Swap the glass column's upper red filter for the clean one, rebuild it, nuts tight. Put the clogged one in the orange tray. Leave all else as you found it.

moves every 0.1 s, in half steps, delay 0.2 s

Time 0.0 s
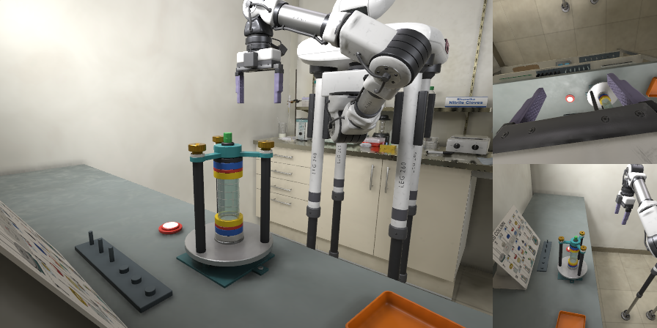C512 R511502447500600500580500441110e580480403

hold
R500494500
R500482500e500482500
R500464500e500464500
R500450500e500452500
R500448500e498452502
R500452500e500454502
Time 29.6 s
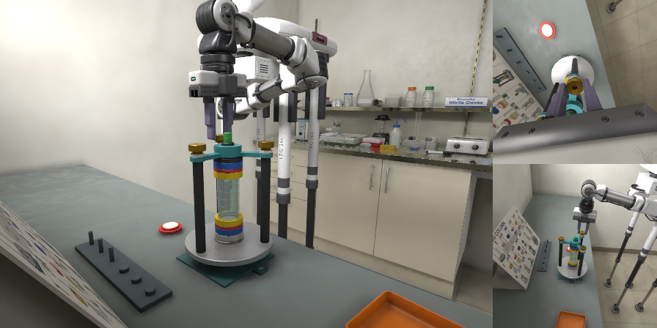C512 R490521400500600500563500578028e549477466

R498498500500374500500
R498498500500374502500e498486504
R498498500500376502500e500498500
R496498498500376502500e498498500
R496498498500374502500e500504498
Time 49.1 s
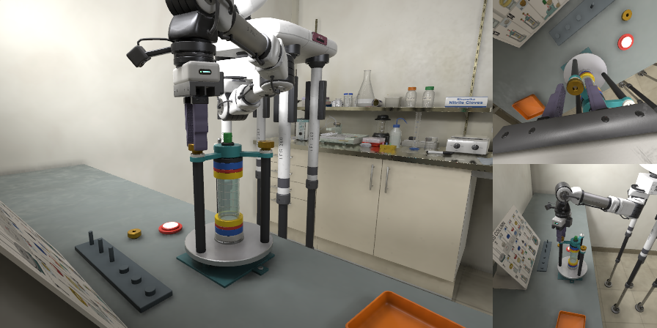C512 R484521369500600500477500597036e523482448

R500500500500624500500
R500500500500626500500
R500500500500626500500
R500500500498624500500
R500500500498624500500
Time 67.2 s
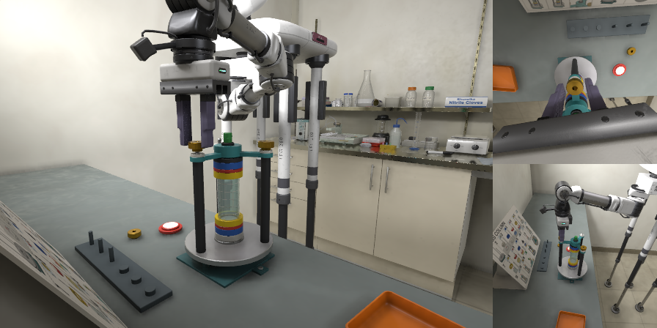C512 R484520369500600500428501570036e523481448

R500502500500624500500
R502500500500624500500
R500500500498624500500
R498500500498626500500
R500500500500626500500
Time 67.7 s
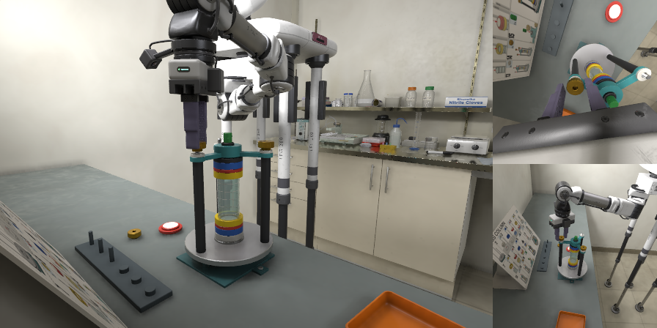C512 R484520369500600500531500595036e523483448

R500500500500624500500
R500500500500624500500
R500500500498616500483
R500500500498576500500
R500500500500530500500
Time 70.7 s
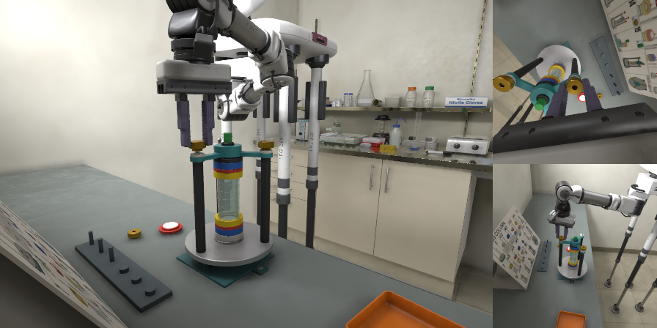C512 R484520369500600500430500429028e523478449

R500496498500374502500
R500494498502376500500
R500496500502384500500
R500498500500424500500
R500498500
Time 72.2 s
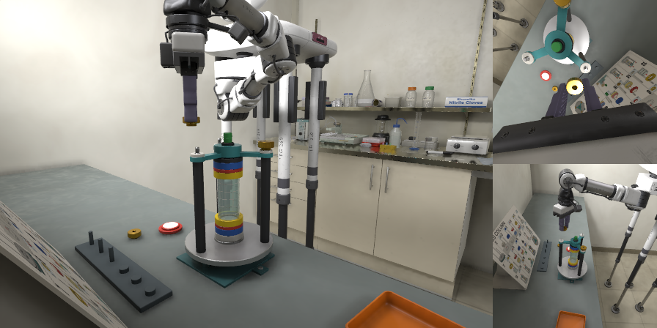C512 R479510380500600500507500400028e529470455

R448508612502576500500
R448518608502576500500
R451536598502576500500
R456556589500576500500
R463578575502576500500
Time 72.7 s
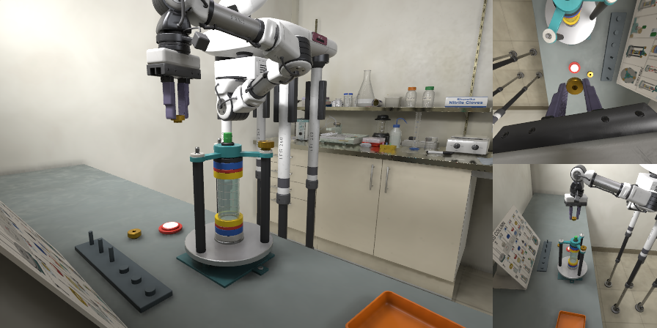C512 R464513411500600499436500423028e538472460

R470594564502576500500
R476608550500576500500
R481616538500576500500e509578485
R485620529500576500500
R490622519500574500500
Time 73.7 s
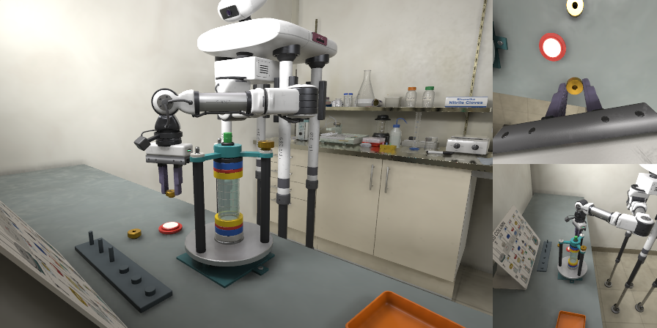C512 R455567430500600501408500540028e541504454

R500534500500510500500
hold
R500504500
hold
hold
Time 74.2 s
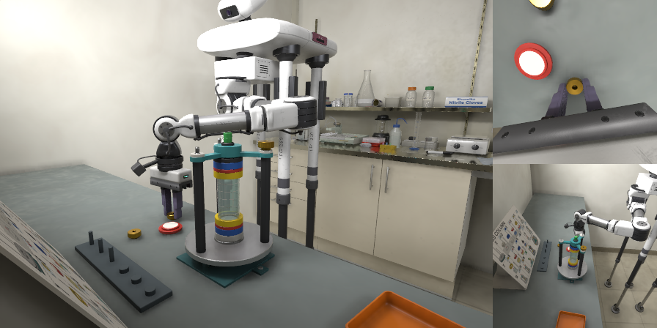C512 R455577430500600500417500555028e541508454

R500502500500500500514
hold
hold
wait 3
R500486500500504502500
R500464500500512500500
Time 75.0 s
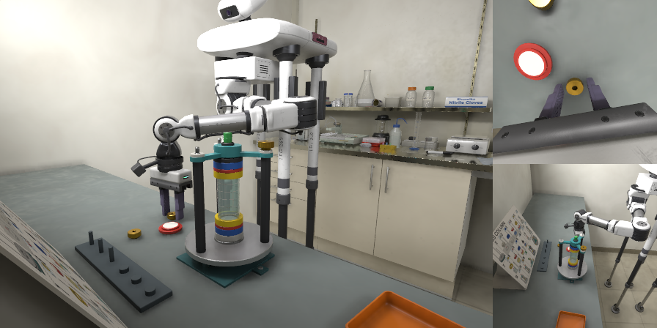C512 R455577430500600501417500555042e541508454

R502434498498528500500
R502406498498548500500
R506388497500560500500e507452507
R511378493500564500500e501454506
R515374487500564500500
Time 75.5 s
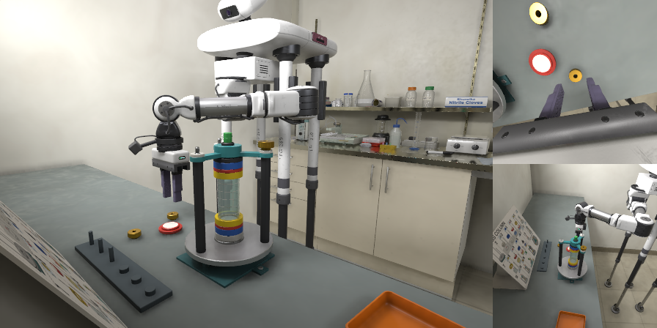C512 R455558430500600500437500578042e542499455

R522374482500564498500
R530380475502564498500e505434516
R541386465502564500500e508432523
R550398456500564500500e512434529
R561418449500566500500e512448527
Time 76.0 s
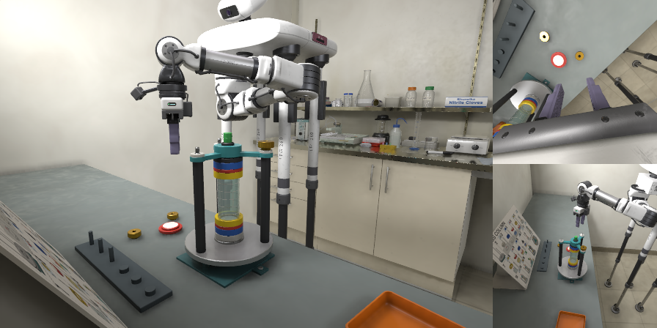C512 R462527424500600500490500600042e543484459

R570440438500566500500e512476519
R580460429500564500500e512480519
R589480421498564498500e513490515
R595490418498566498500e511508507
R596500416498566500500e506506503
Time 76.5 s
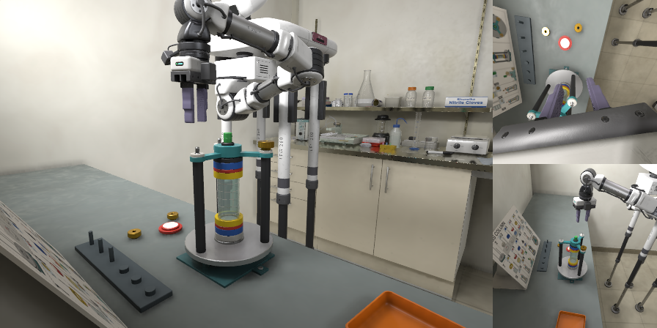C512 R481512407500600500546500589042e547476465

R596504414500564500500e498494502
R596502414498564498500
R591502418498566498500
R576516430498566500500
R554536451498566500500
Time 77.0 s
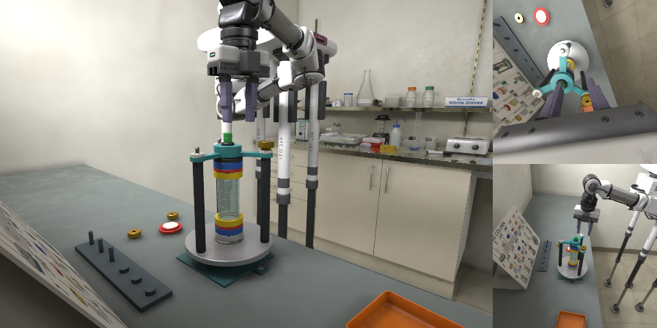C512 R506512386500600500587500549042e545477463

R531548471498554498500
R511546487498532498500
R502532496500514500500
R500516500
hold
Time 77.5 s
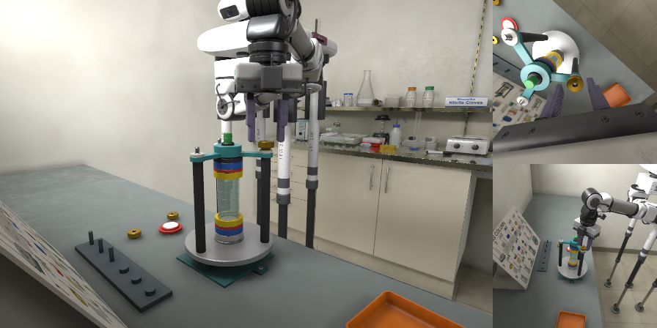C512 R514521379500600500599500512042e545484461

hold
hold
R500498500498516500500
R500498502498528500460
R502500502500522500460
R500500502500508500460
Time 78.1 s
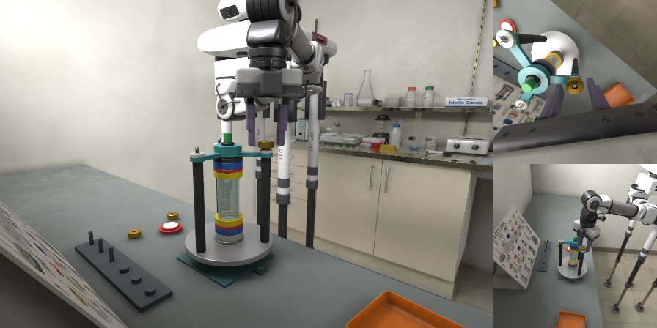C512 R514521379500600500600500505042e546484461

hold
hold
R500500500500500498471
hold
hold
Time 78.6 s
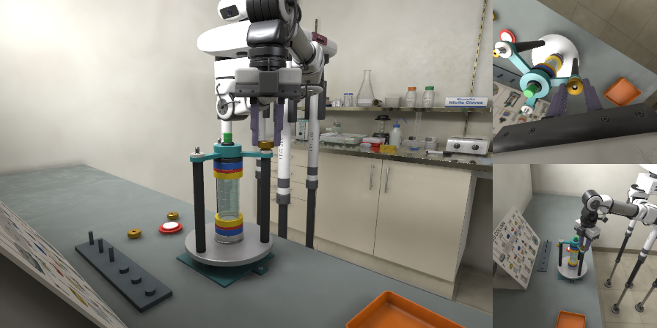C512 R514521379500600500600500499028e546484461

R500500500500450500500
R500500500502400500500
R500500500502376500500
R500500500502376500500
R500500500500376500500
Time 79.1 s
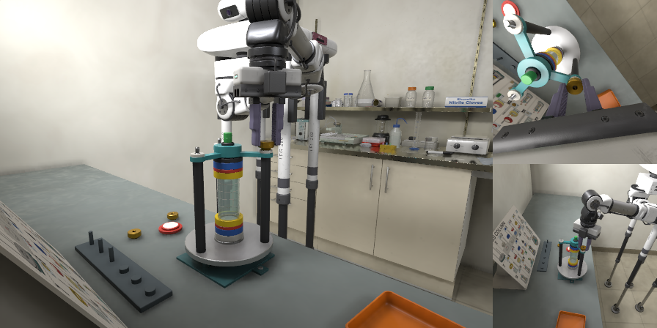C512 R514521379500600500585500552028e546483461

R500500500500374500500
R500500500502374500500
R500500500502376500500
R500500500502376502500
R500500500502374502500
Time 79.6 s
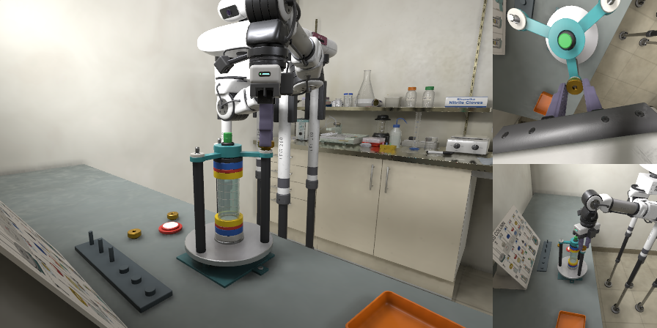C512 R514521379500600500491500600028e545480462

R500500498502374500500
R500500498502376500500
R498500498502376502500
R498500498500374502500
R498500498500374502500
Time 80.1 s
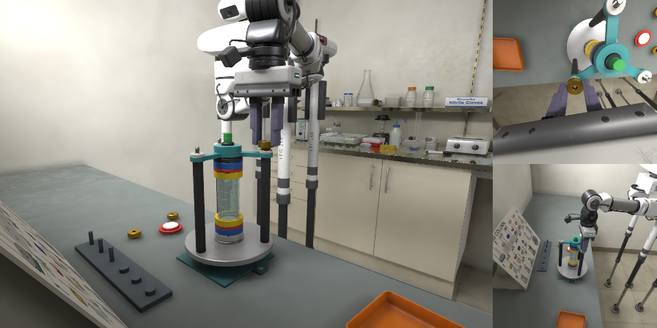C512 R514521380501600500407501536028e545476463

R498500498500376502500
R498500498500376502500
R498500498500374502500
R498500498500374502500
R498500498500376502500
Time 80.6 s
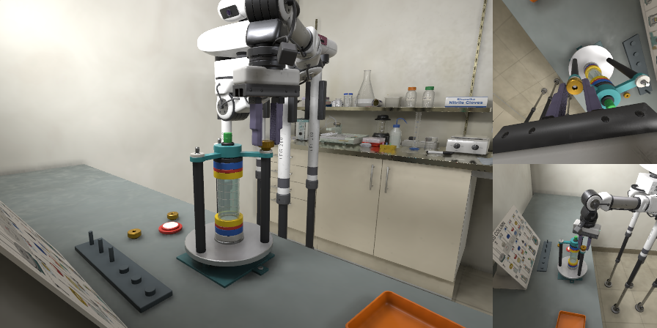C512 R514521380501600500427501431028e543472464

R498500498500376502500e500502498
R498500498500376500500
R498500498500376500500
R498500498500382500500e498492504
R498500500500424500500
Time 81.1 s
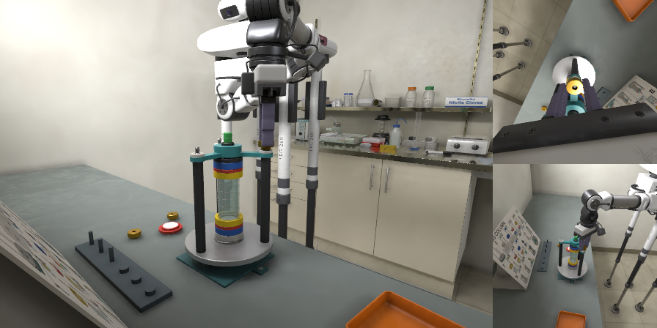C512 R514521379500600500530500404028e543469465

R498500500500470500500
hold
hold
R498500498500502500510
R498500498500510500508
R498500498500550500500
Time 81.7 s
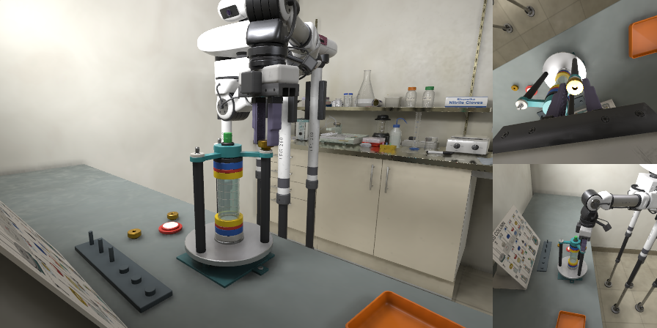C512 R514521379500600500560500420028e543469465

R500500500500596500500
R502500500500620500500
R502500500500622500500
R500500500498622500500
R500500500498624500500
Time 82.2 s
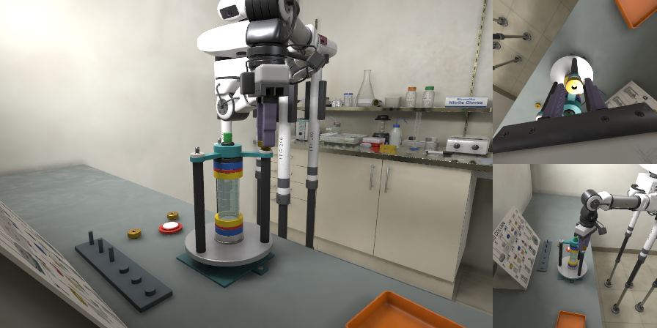C512 R514521379500600500486500401036e544472464

R500500500500624500500
R500500500500624500500
R500500500498624500500
R502500500498624500500
R502500500500622500500
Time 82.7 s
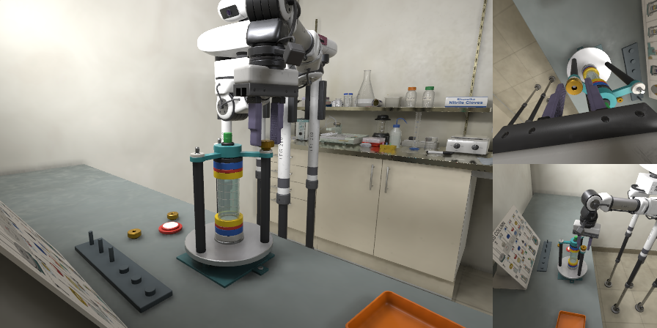C512 R514521379500600500409500458036e545477463

R500500500500622498500
R498500500498624500500
R500502500498624500500
R502500500500624500500
R500500500500624498500
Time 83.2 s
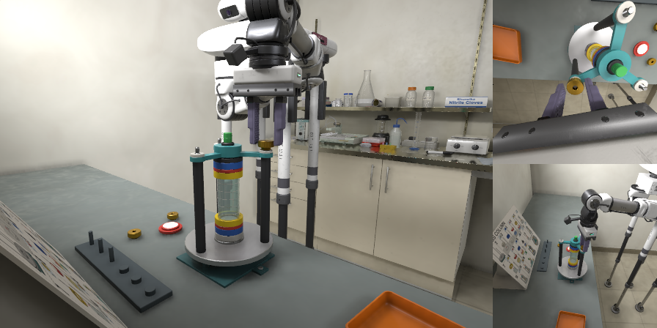C512 R514521379500600500422500562036e546480462

R498500500500624500500
R500500500500622500500
R502500500498622500500
R500500500498624500500
R500500500500624500500e500498502
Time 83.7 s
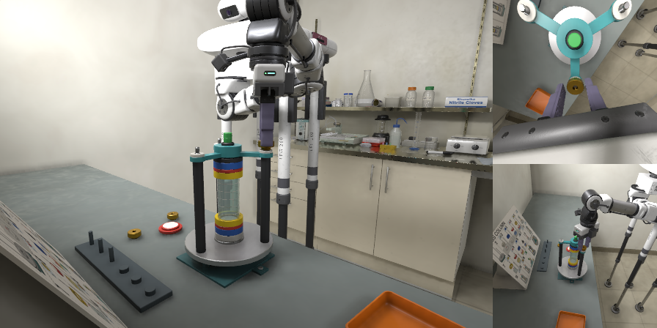C512 R514521379500600500520500598036e546483461

R500500500500624498500e496488500
R500500500500624498500
R500500500500616500483
R500500500500574500500
hold
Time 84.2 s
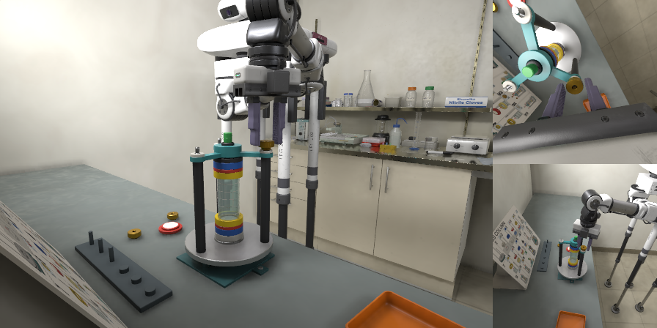C512 R514521379500600500597500526036e545483461

R500500500500504500500
R500500500
hold
R500500500500492500500
R500500500500450500500
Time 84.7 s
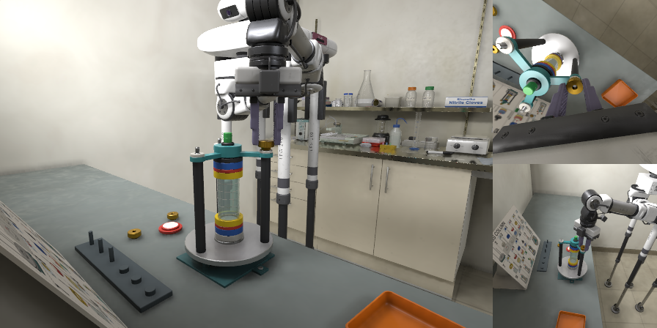C512 R514521379500600500600500504028e545483461

R500500500500404500500
R500500500500380500500
R500500500500376500500
R500500500500376500500
R498500500500376502500
